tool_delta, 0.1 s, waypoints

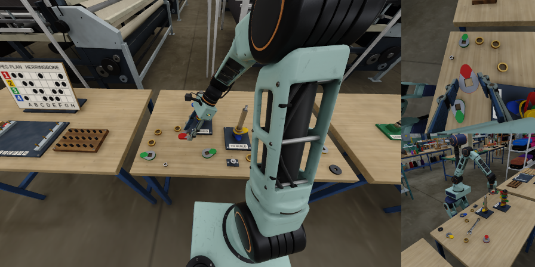R -56 506 413, -47 87 -16, -32 0 95, 55. Base. Camera 1487, 0 78 62, 100 0 0

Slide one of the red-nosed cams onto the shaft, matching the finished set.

R470494417492500515495 B500500500
